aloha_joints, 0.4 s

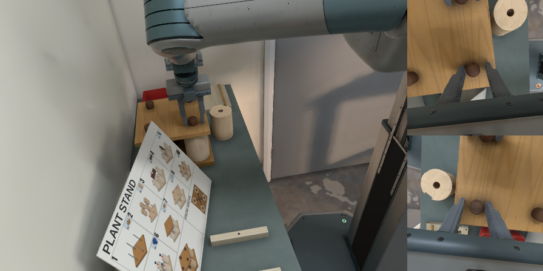R joints 36 42 -39 101 61 -98 -58, 567 -290 177, -1 15 -99, 99 12 1, 46. L joints 90 -4 -123 85 91 -48 7, 546 -144 177, 2 -15 -99, -99 -13 0, 46. Torso joints 917. Base. Camera 434 669 768, 8 -77 -63, -99 -1 -12
[1.573, -0.075, -2.144, 1.488, 1.594, -0.846, 0.122, 0.36, 0.629, 0.729, -0.688, 1.768, 1.072, -1.715, -1.016, 0.36, 0.917, 0.000, 0.000, 0.000]

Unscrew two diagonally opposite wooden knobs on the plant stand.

[1.572, -0.075, -2.144, 1.486, 1.596, -0.848, 0.120, 0.36, 0.641, 0.732, -0.683, 1.777, 1.085, -1.732, -1.008, 0.36, 0.917, 0.000, 0.000, 0.000]
